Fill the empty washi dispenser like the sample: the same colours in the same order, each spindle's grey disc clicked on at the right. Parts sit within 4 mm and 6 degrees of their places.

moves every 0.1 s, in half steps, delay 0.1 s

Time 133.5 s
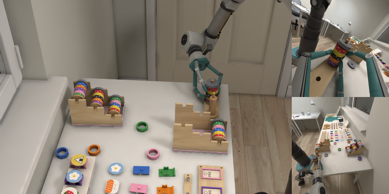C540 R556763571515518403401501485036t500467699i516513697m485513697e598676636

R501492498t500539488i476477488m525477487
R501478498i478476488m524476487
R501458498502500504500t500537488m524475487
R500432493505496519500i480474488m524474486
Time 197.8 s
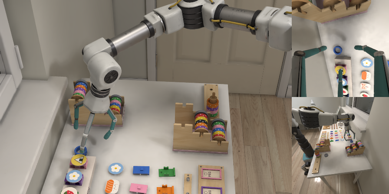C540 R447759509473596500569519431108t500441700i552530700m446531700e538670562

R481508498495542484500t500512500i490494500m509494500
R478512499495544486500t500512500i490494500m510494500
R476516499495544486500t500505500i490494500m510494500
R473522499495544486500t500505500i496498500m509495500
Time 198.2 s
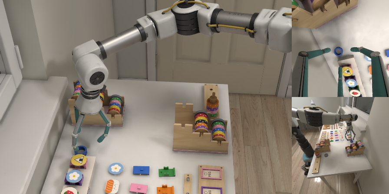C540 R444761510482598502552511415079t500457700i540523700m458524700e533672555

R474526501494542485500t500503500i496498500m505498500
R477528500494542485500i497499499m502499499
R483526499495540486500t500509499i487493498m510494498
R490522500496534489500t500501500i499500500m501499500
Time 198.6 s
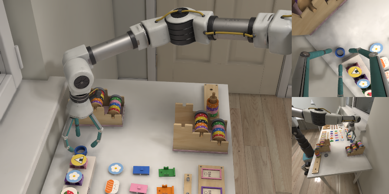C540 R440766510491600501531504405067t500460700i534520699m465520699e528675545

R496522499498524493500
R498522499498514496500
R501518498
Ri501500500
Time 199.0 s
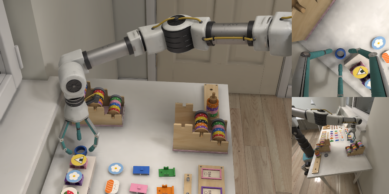C540 R439770510496600501518501402065t500461700i533520700m466520700e525677539

R504504498
hold
hold
hold
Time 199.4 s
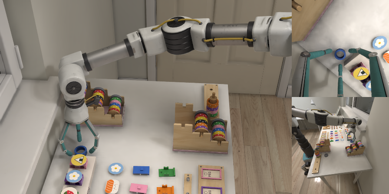C540 R439771510496600500518501402065t500461700i534519700m466520700e525678538

R503510500502500501500t500503500i498499500m503498500
R504520501t500509500i493496500m508496500
R504522501t500512500i490494500m511494500
R504514498502500501500t500513500i489494500m511494500
Rt500506500i491495500m505497500
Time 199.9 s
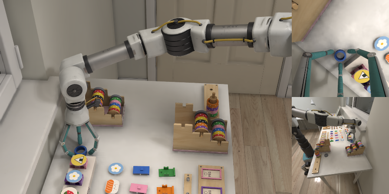C540 R439774510496600501518502402055t500467700i530517700m471517700e525680537

R502498497t500505500i496497500m505497500
Rt500505498i495497498m507496498
R503490500t500513496i485491495m517490494
R507474500t500521493i475486491m526485490
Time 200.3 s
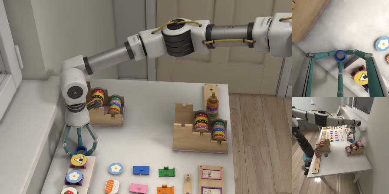C540 R439775510496600502518502402039t500475700i523513700m477513700e525680537

R516452502t500521493i473485490m527484489
R540428513
R569416522i474484490
R596420533m526483489
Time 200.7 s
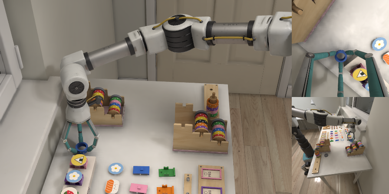C540 R441769510495600502518502402036t500477698i522513699m479513699e526677542

R615430537
R625444540
R628448543
R630452544e589472598
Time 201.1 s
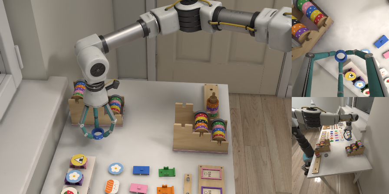C540 R457758516495600502517503402036t500477698i522513699m479513699e537671561

R630454544e592472590
R630454544e596470586
R631454542
R628454543
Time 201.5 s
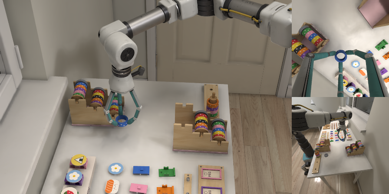C540 R478750524494600502517503402036t500477698i522513699m479513699e552666577

R628454543t500519494i473485489
R630452544
R630454544
R630454544
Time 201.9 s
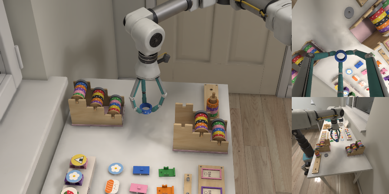C540 R499743531495600502517502402036t500477698i522513699m479513699e569662588

R628454543
R628454543
R628454543
R630456541
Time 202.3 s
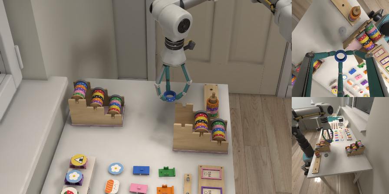C540 R519736538495600502517502402036t500477699i522513699m478513699e590659596

R631460542e656484511
R631472542e669492503
R630490544
R615528537
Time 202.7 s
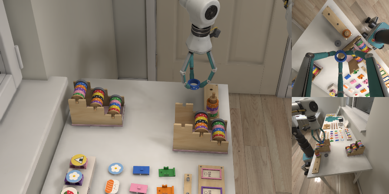C540 R540730546495600502518502402036t500477698i522513699m478513699e615657598

R593562530i474484490m527485490
R559582518e575496484
R531584509
R512568501
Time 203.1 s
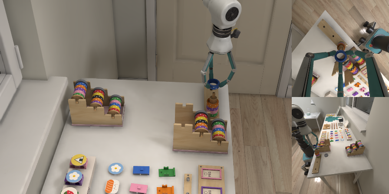C540 R557737551495600502517502402036t500477698i522513699m479513699e636655595

R503548500
R501526498
hold
hold
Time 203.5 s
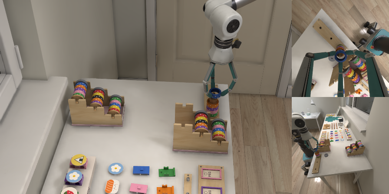C540 R558747552496600501518502402036t500477698i522513699m479513699e636655595

hold
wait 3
R497498498
hold
hold
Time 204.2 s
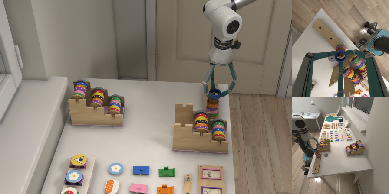C540 R558747552496600502518502402036t500477698i522513699m479513699e636655595

Rt500519495i473485490m527483489
hold
hold
R498510499
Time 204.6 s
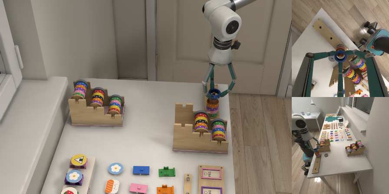C540 R558747552496600502517502402036t500477699i522513699m479513699e635655595

R497522500
R497532500
R498532499
R501522498
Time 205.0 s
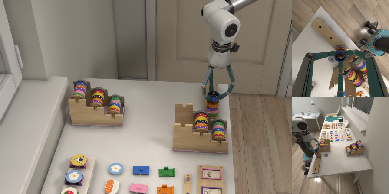C540 R557751552496600501518502402036t500477699i522513699m479513699e634655596

hold
hold
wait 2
R501502498t500510498i486492496m514492496
R501504498t500501500i500500501m500500501
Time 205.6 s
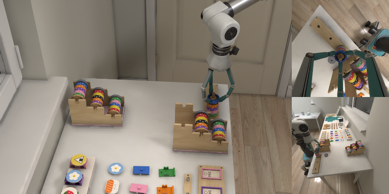C540 R557753552496600501518502402036t500477699i522513699m479513699e632655596

R501504498t500499500i501501500m499500500
Rt500499500i501501500m499501500
Rt500498499i501501499m499500499
R500492497t500498500i502501500m498501500
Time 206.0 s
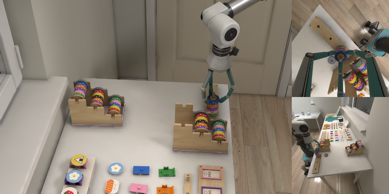C540 R557754552496600502518502402041t500475699i524514700m477514700e632655596

R500476497500504500500t500491500i507504500m493504500
R494456498500508500500t500486501i511506500m489506500e514506498
R474430498498518499500t500485500i512506500m488507500
R448418496497524498500t500491500
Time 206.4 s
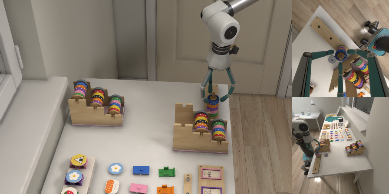C540 R557752552496600502516502401056t500466699i530518699m470517700e633655596

R415436493498532496500
R396474491498534496500
R403530492498536496500
R424576495498534496500
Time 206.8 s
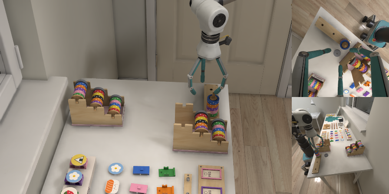C540 R546742552498600501500501400074t500457699i537521699m463522700e622657598

R457610497500526497500
R480622497500518500500
R495614496
R501594498
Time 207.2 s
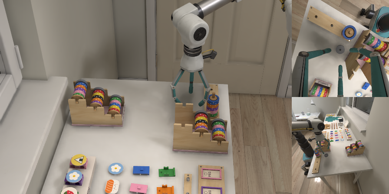C540 R536756551500600500484500401074t500457699i538521699m463522700e607658598

R503568500
R503544500
R504524498
R502508497500500500500
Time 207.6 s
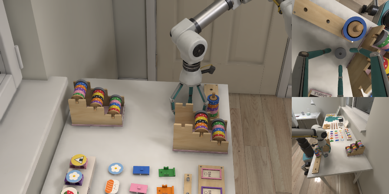C540 R535770551500600500483500402074t500457699i538521699m463522700e602659598

hold
R501498498
hold
hold
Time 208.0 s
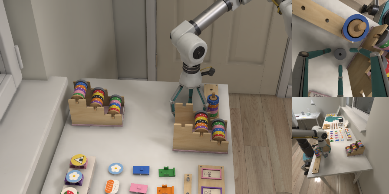C540 R535771551500600500483500402074t500457699i538521699m463522700e601660598

hold
hold
R504498498
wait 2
R504512498t500505500i495497500m505497500
R506524499t500511500i490495500m510494500
R506526499t500512500i490494500m511494500
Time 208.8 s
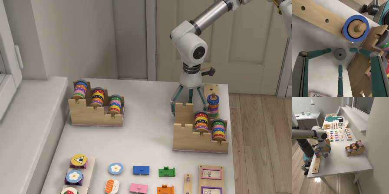C540 R536772551500600500483500402072t500458699i537521699m463521700e601660598

R504516498t500512500i490494500m511494500
Rt500501500i498499500m502499499
Rt500506499i491495498m509495498
Rt500514496i482490494m519489494
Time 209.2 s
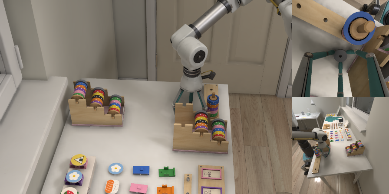C540 R536775551500600500483500402045t500471699i525514700m475515700e600660597

R501492498t500523494i473484491m527484491
R501476498500498500500t500521494
R503456500e525498504
R507424498500496500500e541494506
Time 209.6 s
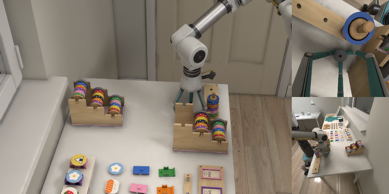C540 R536775551500600500483500401039t500473699i522514699m478513699e600660597

R515398497500496500500e555492504
R528380493500494500500e566490503
R542378492500494500500
R556382490500494500500
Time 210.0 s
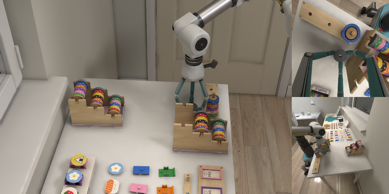C540 R537763551500600500485500401039t500473699i522514699m478513699e608659598

R564392489501494498500
R561420489501494498500
R551454489
R532488491i477484491
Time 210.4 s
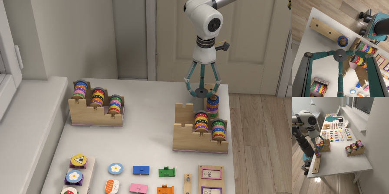C540 R547743550499600500488500401039t500473699i522514699m478513699e620657598

R518508496498498499500e520504497
R507512498
hold
R501502498
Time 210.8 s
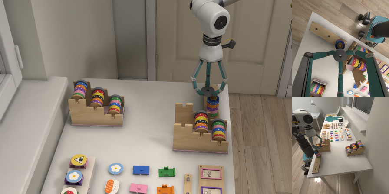C540 R551743549500600500490500401039t500473699i522513699m478513699e624657597

hold
hold
hold
R516500505
R529502512
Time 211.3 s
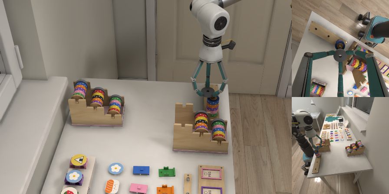C540 R551743549500600499490499400039t500473699i522513699m478513699e624657597

R538502516
R535502514i477483492m524484491
R522502507
R513506503
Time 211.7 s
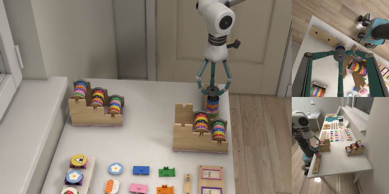C540 R555744551500600499490499400039t500473699i522513699m478513699e630656596

R506506499
R501508498
R500508497
R500508497
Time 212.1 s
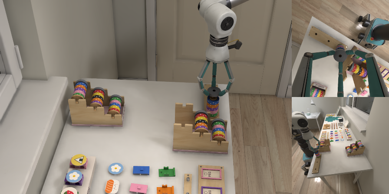C540 R557746552500600499490499400039t500473699i523513699m479513699e632655596

R501506498
hold
hold
hold
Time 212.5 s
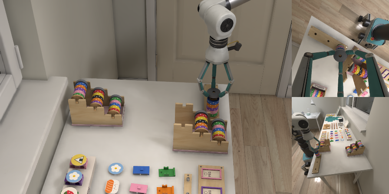C540 R557747552500600499490499400039t500473699i523513699m479513699e632655596

R501506498t500524493i471481488m528480488
R501512498t500533488i461475481m538474481
R501518498t500534488i459474480m540474480
R501520498
R502522497t500534488i460473480m540473480
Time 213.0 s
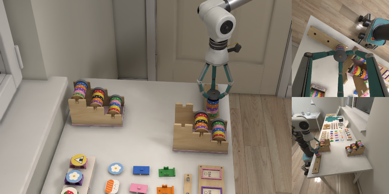C540 R557749552500600499490499400038t500474698i522513699m479513699e631655596

R502522497e497508500
R501522498
R501526498
R500528500t500535487i459476480m541476480
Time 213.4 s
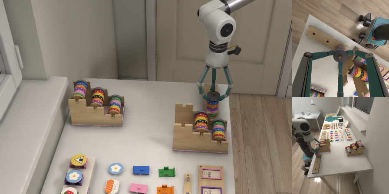C540 R557751552500600500490500400038t500473698i522513698m479512698e630656596

R500530500
hold
R500524500
R500516500
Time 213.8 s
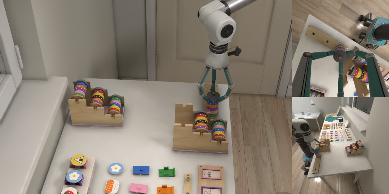C540 R557752551499600500490500400038t500473697i521513697m480513697e630656597

R500506500
R500496500
R501490498
R501486498
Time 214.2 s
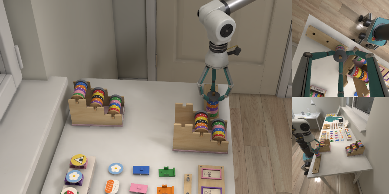C540 R557751552500600500490500400038t500473697i521514698m480514698e630656596

R501484498
hold
hold
hold
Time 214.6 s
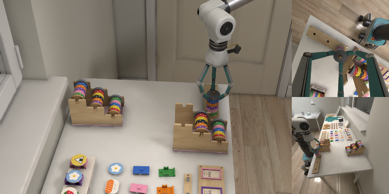C540 R557750552500600499490499400038t500474697i521514698m480514698e631656596

hold
R501502498t500526492i469481487m531480486
R501508498t500509498i489493497m511493497
R501510498t500499500i501500500m499500500
Rt500499500i501501500m499501500
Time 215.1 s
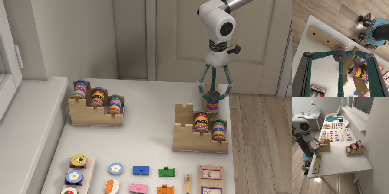C540 R557750552500600499490499400039t500473697i522514698m479514698e631656596

R500500497t500498500i501501500m499501500
R501492498t500498500i501501500m499501500
R502478501499502502500t500494500i506503500m494503500
R501462508494508501500t500487501i512506500m487506500
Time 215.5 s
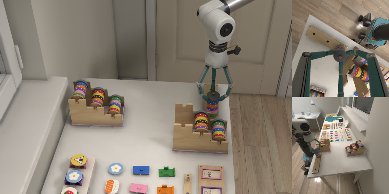C540 R557751552500600499490499400044t500470698i524515698m477515699e630656596

R503454522477526500500t500483502i515508501m484508501e562504485
R502458537461546498500t500489502m488506501e584514479
R502472547446560494500t500495501i506503501m493503501
R501488548440566492500
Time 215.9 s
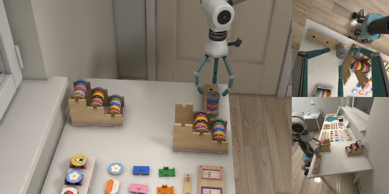C540 R557744555499599487475487404079t500453700i539524699m461524700e638656595

R499502547438566485500e544526486
R499512544438564483500i501500500
R501520541438562475500
R501526538437558470500
